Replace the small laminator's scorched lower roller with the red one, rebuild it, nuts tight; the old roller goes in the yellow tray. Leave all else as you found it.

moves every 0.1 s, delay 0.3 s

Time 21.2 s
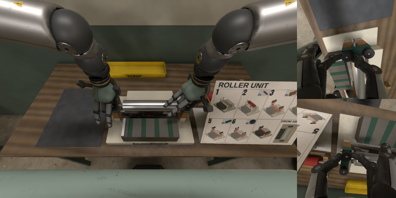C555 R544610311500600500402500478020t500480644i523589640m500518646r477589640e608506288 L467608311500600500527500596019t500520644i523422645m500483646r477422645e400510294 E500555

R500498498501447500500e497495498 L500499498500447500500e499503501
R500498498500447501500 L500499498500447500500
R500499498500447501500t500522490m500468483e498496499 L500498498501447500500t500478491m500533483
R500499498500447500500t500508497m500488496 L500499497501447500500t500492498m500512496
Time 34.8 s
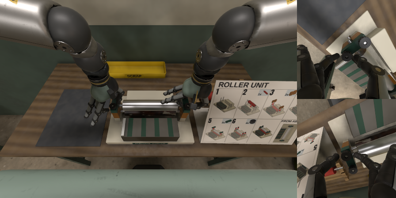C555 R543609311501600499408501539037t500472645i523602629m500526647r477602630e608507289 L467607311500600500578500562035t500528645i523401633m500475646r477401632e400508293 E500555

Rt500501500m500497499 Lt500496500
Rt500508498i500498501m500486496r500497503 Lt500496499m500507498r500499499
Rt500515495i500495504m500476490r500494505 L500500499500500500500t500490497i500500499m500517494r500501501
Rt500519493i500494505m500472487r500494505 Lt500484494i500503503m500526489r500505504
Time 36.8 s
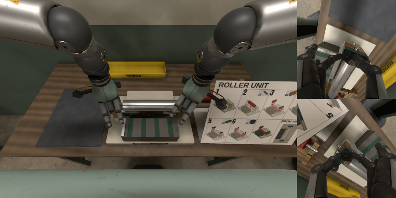C555 R544609311500600500437500422023t500478645i523578645m500519647r477583643e608505287 L467607311500600500462500592022t500522644i523422645m500482646r477420644e400510294 E500555

R500499499501452501500t500499500i500499500m500501500r500501500e498496498 L500499498500453500500t500501500m500499500e500503502
R500499499500470500500 L500499499500470500500
R500500499500493500500t500498500i500499500m500501500 L500499499500493500500t500501500m500499500
R500500499500520500500t500498500m500501500 L500500499500520500500t500501500m500499500
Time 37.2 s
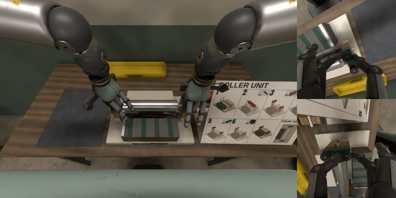C555 R544609311500600500509500400024t500478645i523579645m500519647r477583643e607503286 L468607311500600500408500540023t500522644i523422645m500482646r477421645e399512295 E500555

R500499499500541500500t500496500m500503500 L500500499500541500500t500503500m500497500
R500499499500549499500t500496500i500508496m500505500r500506496e500503502 L500499499500549500500t500505500m500496500e502496498
R500499499500551499500i500516491r500509494 L500499499500551500500
R500499498500551499500t500498500i500517490r500510493e500503503 L500499499500551500500t500502500i500494497m500497500r500495497e502495499
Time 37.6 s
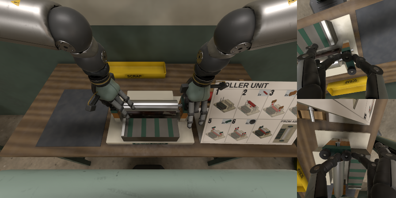C555 R544609311500600500505500400027t500476645i523578645m500521647r477584643e607503286 L468607311500600500410500544026t500524645i523422645m500480646r477420644e399512295 E500555

R500500499500551500500i500516490r500511492 L500499499500551500500i500486492m500497500r500488493
R500500499500551500500i500510493r500511492e501504503 L500499499500551500500i500486492r500487492
R500500499500551500500i500507495 L500500499500551500500i500487491r500487491
R500499499500551499500r500505496 L500499499500551500500i500487491r500489492e503495498
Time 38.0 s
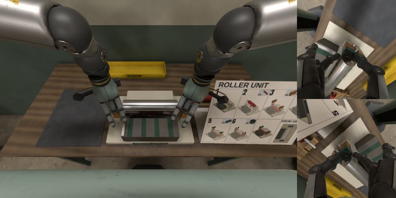C555 R544609311501600500434500425035t500473645i523593637m500525647r477592637e607504287 L468607311500600500466500594034t500528645i523419644m500476646r477418643e400510294 E500555

R500499499500551499500i500502498 L499499499500551500500i500490492r500491493
R500499499500551500500e500503502 L499499498500551500500r500494495
R500499499500551500500t500502500m500497500 L500500498500551500500t500499500i500497497m500501500
R500499499500551500500t500505500m500494500 L500499499500551500500t500496500m500504500e504495498
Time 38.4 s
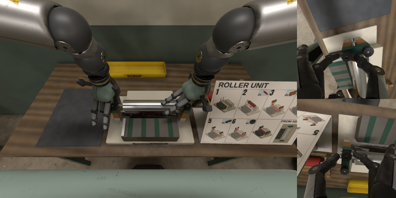C555 R544609311501600500400501492035t500473645i523601631m500525647r477601630e608506288 L468607311500600500541500591035t500528645i523402633m500474646r477402633e400509293 E500555

R500500499500548500500 L500499500500548500500i500499499
R500500499500530500500t500505500 L500499499500530500500t500496500m500504500r500498498
Rt500503499i500502498m500495498 Lt500496500m500504500
Rt500508497i500499500m500486495r500498502 Lt500496499i500501501m500506498r500498498
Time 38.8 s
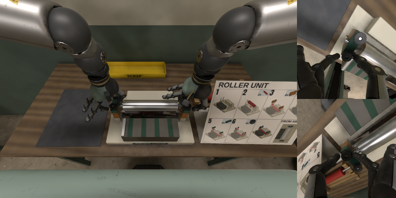C555 R544609311500600499423500563030t500475645i523601631m500522647r477603629e609508288 L467607311500600500593500538032t500526645i523398629m500476646r477400631e401507292 E500555

Rt500512496i500496503m500479492r500494505 L500499499500500500500t500489496i500503503m500517494r500501501
Rt500513496i500494505m500480492r500493506 Lt500482493i500505504m500527488r500504503
Rt500513496i500495504m500480492r500493506 Lt500480492i500506505m500528487r500506505
R500498498500497500500t500511496i500496503m500483493r500494505 L500499499500496500500i500506505m500528487r500507505
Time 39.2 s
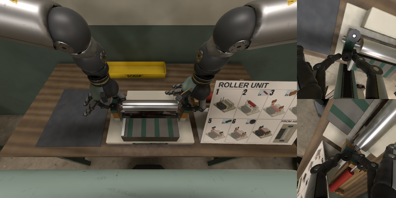C555 R544609311500600499435500576023t500478644i523598633m500519646r477602630e610509289 L467607311500600500598500521025t500523644i523398629m500480646r477400632e401506292 E500555

R500499498500479500500t500510497m500484494r500493505e496495499 L500499499500479500500i500506505r500507505
R500499499501460500500t500509497i500497502m500485495 L500499499501460500500i500507505m500527488
R500498498501451500500t500508497m500486495 L500499499501451500500t500482493i500507504m500526488r500506504e500503503
R500499498500449500500t500508498m500487496 L500499499500449500500t500483493i500507504m500525489r500505503
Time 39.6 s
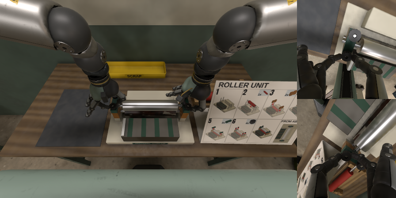C555 R543609311500600499430500571022t500479644i523592638m500518646r477594637e610509289 L467607311500600500596500527021t500521644i523404635m500482645r477407637e401506292 E500555

R500499499500450500500t500507498i500499501e496495499 L500499499500449500500t500483494i500507504
R500499499500450500500m500488496r500502499 L500499499500449500500i500507504m500524490r500503502
R500499498500449500500t500506498m500489496 L500499499500449500500t500484494i500507504r500503502e500503502
R500499499500449500500t500505498m500490496 L500499499500450500500i500506503m500523490
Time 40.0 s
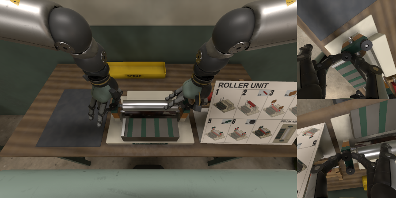C555 R543609311500600500400500506022t500479644i523589640m500518646r477587642e608507288 L467607311500600500553500585021t500521644i523413640m500482645r477413641e400508293 E500555

R500499499500450500500i500501499m500491497e497495498 L500499498501450500500t500484494i500505502m500522491r500501500
R500499499500449500500t500505499r500501499 L500499498501448500500t500485494r500499499
R500499498500448501500t500506498m500488496 L500499498500448500500t500485495m500521492r500499499e500503502
R500499499500449501500t500505499m500490497 L500499498500450500500t500489496m500516494r500501500
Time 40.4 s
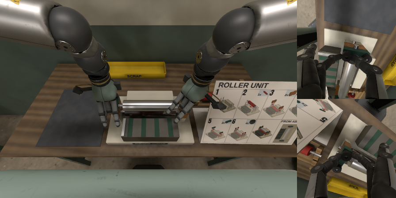C555 R543609311500600500423500436023t500479644i523587641m500519646r477588641e608506287 L468607311500600500480500598021t500521644i523420644m500482645r477416643e400510294 E500555

R501499499500449500500t500502499i500502499m500497499e497495499 L500499498500449500500t500496499i500499500m500506498r500501501
R500499499501453500500t500500499i500502499m500501500r500500501 L500499498500453500500t500500499m500499500
R499499499501471500500t500499500 L500499498500471500500t500500499
R500499499500493500500m500501500 L501500498500493500500t500501500
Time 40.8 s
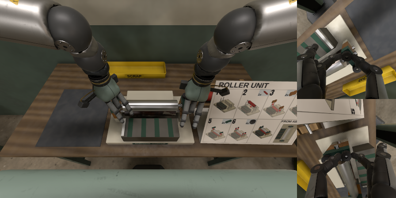C555 R543609311500600500491500400023t500479644i523585643m500519646r477589640e607504286 L467607311500600500417500556022t500522644i523423645m500482646r477417643e399511294 E500555

R500499499500519500500t500498500m500501500e500500501 L501500499500520500500m500499500e502497499
R500499499500541500500t500496500i500501499m500504500r500501499 L500499499500541500500t500503500m500497500
R500499499500550500500t500495500m500505500e501504503 L500499499500549500500t500504500m500496500
R500500499500551500500m500504500 L500499499500551500500m500497500
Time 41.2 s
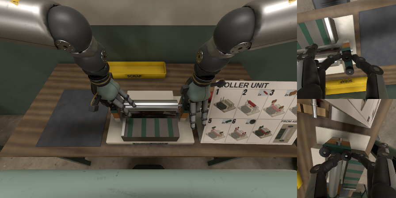C555 R544609311500600500520500402025t500478644i523586642m500520647r477588641e607503286 L468607311500600500404500529025t500523644i523422645m500480646r477417643e399513295 E500555

R500500499500550500500t500498500i500506496m500503500r500505497e500504503 L500499499500551500500t500502500i500491495m500497500r500493495e503495499
R500499499500551500500i500513491r500511492 L500500499500551500500i500486492r500491494
R500499499500551499500i500512492r500510493 L500499498500551500500i500486492r500490493
R500500499500551499500i500514489r500513490e500504503 L499499498500551500500i500487491m500499501r500488491e502496498
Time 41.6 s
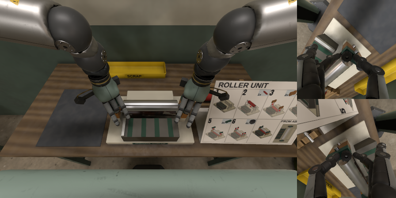C555 R544609311500600500450500414034t500473644i523583644m500525647r477585642e607504287 L468607311500600500448500586032t500527644i523421645m500477646r477417643e399511294 E500555

R500499499500552500500 L499499499500551500500i500488491m500499501r500489492
R500499499500551500500i500507494r500507494e501503502 L500499499500551500500r500492493
R500499499500551500500i500507494r500504496 L500500499500551500500r500495496
R500500499500551500500t500501501m500498500r500503497 L500500499500551500500t500499501i500497498m500502500e503496499
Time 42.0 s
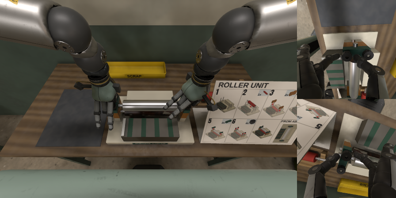C555 R544609311501600500404501473035t500473644i523595635m500526647r477596635e608506288 L467607311500600500522500597035t500527644i523405635m500475646r477404635e400509293 E500555

R500500499500552500500t500504501m500495500 L500500499500552500500t500496501m500506500
R500499499500547499500m500495500e501503502 L500499499500547500500
R500499499500529500500t500505500m500495500 L500499499500529500500t500495500m500505500
R500499498500510500500t500504499i500501499m500494499r500500501 Lt500497499m500505499
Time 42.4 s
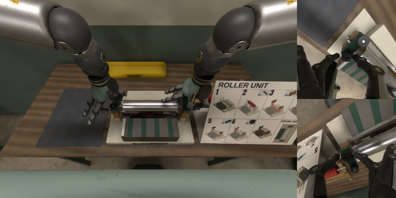C555 R544609311500600500412500548035t500473645i523600631m500525647r477602630e609508288 L467607311500600500584500554034t500527645i523397629m500475647r477397629e401508293 E500555

Rt500510497i500499501m500485495r500496504 L500499499500501500500t500492497i500501501m500513495r500503502
Rt500515495i500495504m500478491r500494505 Lt500491497i500505504m500516494r500506505
R500499499500497500500t500513495i500492506m500481492r500492506 L500499499500497500500t500491497i500508506r500506505
R500499499500479500500t500512496i500493506m500483494r500493505 L500499499500479500500t500490496i500507506m500517493r500506505
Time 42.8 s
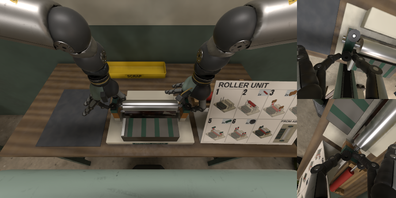C555 R544609311500600500435500576025t500477645i523601631m500520647r477603629e609509289 L467607311500600500598500521025t500522645i523399631m500479647r477397629e401507292 E500555

R500499499500459500500t500510497i500493505m500485495r500494505e497495499 L500499499500459500500i500507505m500517493r500506505e501501502
R500499499500450500500t500508497i500493504m500487495r500493504 L501499499501450500500t500488496i500507504m500518493r500507505
R500499498500449500500t500508498i500493504m500488496r500493504 L500498498501449500500i500507504m500519493r500507505
R500499499500449501500t500507498i500493504m500489496r500494504e498496498 L500498499500449500500t500487496i500507504m500520492
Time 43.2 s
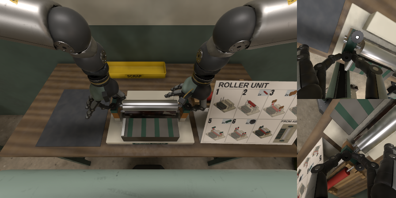C555 R544609311500600499420500560022t500479645i523594636m500519646r477594636e609509289 L467607311500600500591500542022t500521644i523406636m500481646r477404635e401507292 E500555

R500499499500450501500i500493504r500493504 L500499499500450500500i500507504r500504503e501502502
R500499498501450500500i500493504m500490497r500493504 L501499498500449500500t500488496i500507504m500519493
R500499498501449500500t500506498r500495502 L501499499500448500500t500489496m500517493r500501500
R500499499500449500500i500497501r500496502e497496498 L500499499500449500500t500489496m500516494r500499499e500504502
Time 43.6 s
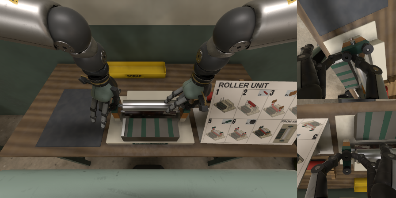C555 R544609311500600500401500488023t500479645i523586641m500519646r477587641e608506288 L467607311500600500537500593021t500521644i523415641m500482646r477411640e400509293 E500555

R500499499500449500500r500497501 L500499498501450500500t500490497m500514495
R500499498500449500500i500498500r500497501 L500499498501449500500t500491497i500501500
R500499499500449500500t500504499m500493498e498496499 L500499499500449500500t500493498m500510497r500497498e500504503
R500499499500449501500t500502499i500501500m500498499r500501500 L500499499500450500500t500497499m500503499r500499499
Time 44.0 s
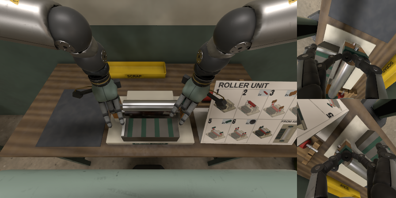C555 R544609311500600500437500422023t500479645i523579645m500519646r477580644e608505287 L468607311500600500461500592022t500521644i523420645m500482646r477415643e400510294 E500555

R500499499500452501500t500499500m500501500r500502499e498496498 L500499498500452500500t500500499i500499500m500499500r500499500
R500499499500471500500i500501500 L500499498500470500500t500501500
R500499499500493500500t500499500m500501500 L500499498500493500500
R500499498500520500500t500499500m500501500r500501500 L500499498500520500500t500501500m500499500
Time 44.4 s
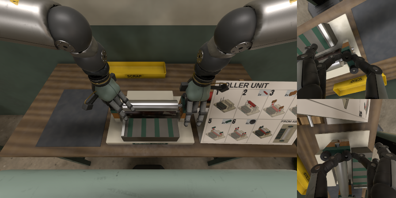C555 R544609311500600500509500400024t500478645i523579644m500519646r477579645e607503286 L468607311500600500408500540023t500522645i523421645m500481646r477417644e399512294 E500555

R500499498500540500500t500497500m500503500 L501499498500540500500t500503500i500497499m500497500r500498499e502496499
R500500499500549499500t500495500i500508496m500505500r500508496 L501499499500549500500t500505500m500495500
R500500499500551499500t500494500i500514492r500514492e499503503 L500499499500551500500t500503500i500498499r500498499e502495499
R500499499500551499500t500496500i500516490r500514492 L499500499500551500500i500495497r500496497
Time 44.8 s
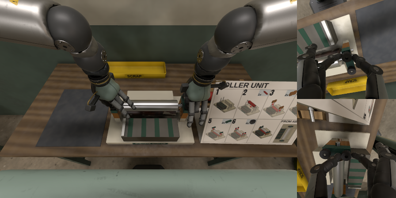C555 R544608311500600500504500400026t500477645i523579645m500521647r477580644e607503286 L467607311500600500410500543026t500524645i523420645m500480646r477415643e399512295 E500555

R500499499500550500500t500498500i500513491r500512491 L500500499500551500500i500492495r500490493
R500500499500551500500i500511492m500501500r500507494e501504502 L500499499500551500500i500490494m500499500r500492494e503496499
R500500500500552499500t500501500 L500499499500551500500t500501500i500491494
R500499499500551499500i500504496r500504497 L499499499500551500500i500493495m500499500r500491493
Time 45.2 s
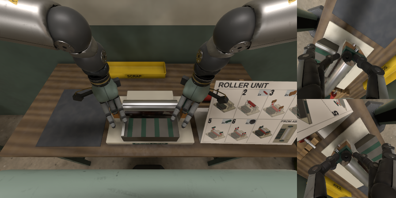C555 R544608311500600500434500425036t500472645i523593637m500525647r477594636e607504287 L467607311500600500465500594034t500527645i523415642m500475646r477413641e400510294 E500555

R500499499500550500500i500502498e501504502 L499500499500551500500r500492493e503496499
R500499499500552500500 L500499499500552500500i500496496r500493494
R500499499500552500500t500502500m500498500r500506495 L500499499500551500500t500498500i500493494m500502500
R500500499500550499500t500505500m500495500e501504502 L500499499500550500500t500495500m500505500e503496498
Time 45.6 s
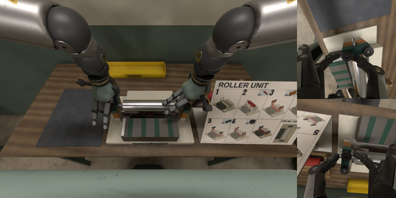C555 R544609311500600500400500491036t500472645i523601630m500526647r477596635e608506288 L467607311500600500540500592035t500527645i523405636m500474647r477403634e400509293 E500555

R500499499500547499500t500508500m500491500 L500499499500547500500t500491500m500509500
R500499499500529500500t500505500m500495500 L500499499500529500500t500495500m500505500
R500499499501510500500t500505500m500495500 L500500499500510500500t500495500m500505500
Rt500504499m500494498 L500500499t500499500m500501500
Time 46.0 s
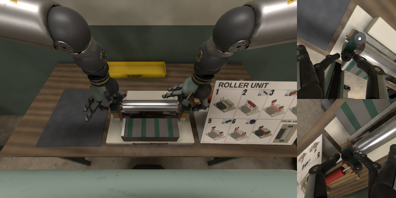C555 R544609311500600499423501563031t500475645i523602629m500523647r477601630e609508288 L467607311500600500593500538031t500525645i523399631m500477647r477398629e401507292 E500555

R500500499500500500500t500512496i500495504m500482493r500498502 Lt500492497i500501501m500513495r500502502
Rt500519492i500494505m500471486r500495504 Lt500485494i500504504m500525489r500506505
Rt500521491i500494505m500469485r500492507 Lt500480491i500508506m500532484
Rt500521491i500494505m500469485 Li500508506m500530485r500506505
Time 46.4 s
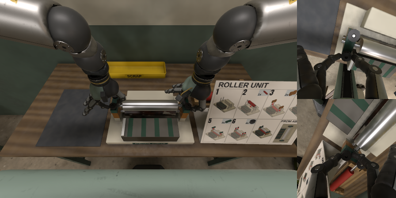C555 R544608311500600500435500576024t500478645i523602629m500520647r477602630e609508289 L467607311500600500598500521023t500521645i523397629m500480647r477398629e401506292 E500555

Ri500494505r500494505 Lt500480492i500506505r500506505
Ri500493505r500493505 L500500499i500507504r500507505
Ri500493504r500495503 Li500507504r500507505
Ri500493504r500497502 Li500507504
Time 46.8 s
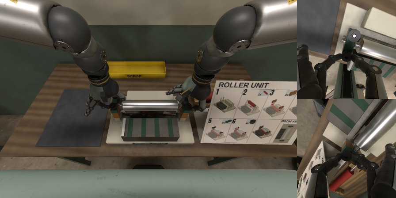C555 R544609311500600500435500576021t500480644i523595635m500518646r477595636e609509289 L467607311500600500598500522020t500520644i523405635m500482646r477404635e401506292 E500555

Ri500493504 Li500507504r500505503
R500499499500489500500i500493504 L500499499500489500500i500507504
R500499498500468500500e497496500 L500499499500469500500i500507504
R500499498500454500500i500495502 L500500499500455500500i500506503r500503502
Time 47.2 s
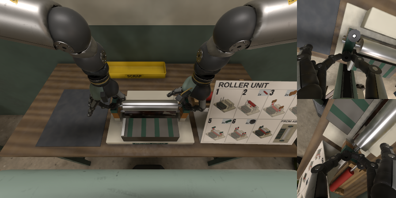C555 R544609311500600500435500576021t500480644i523587640m500518646r477586642e609509289 L467607311500600500598500522020t500519644i523413640m500482646r477411640e401507292 E500555

R500499499500449500500e497495499 L500500498501449500500e500503502
R500499499500449500500i500497501 L500499498501448500500
R500499498500449500500 L500499498500449500500
R500499498500449500500e497496498 L500500499500449500500r500499499e500504503
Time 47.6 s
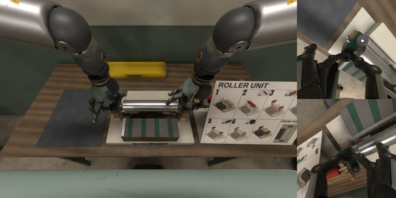C555 R544609311500600500406500535021t500480644i523580644m500518646r477587642e609508288 L467607311500600500576500565020t500519644i523421644m500482646r477415642e400508293 E500555

R500499498500449501500 L500500498500449500500
R500499498500449501500e498495498 L500499498500449500500
R500499499500448500500 L500500498500448500500m500529486r500502501
R500499498501449500500 L500500498500449500500e500503502
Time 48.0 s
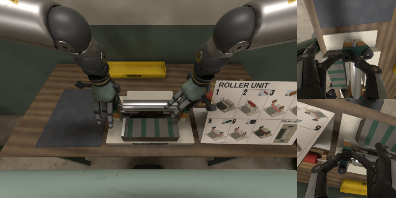C555 R544608311500600500408500460021t500480644i523578645m500518646r477587641e608506287 L467607311500600500509500600020t500520644i523422645m500482646r477416643e400509293 E500555

R500499498500449500500 L500500498500449500500
R500499499500450500500e497496499 L501500498500450500500
R500499499500450500500 L501500498500450500500
R500498499500460501500 L500499498500460500500
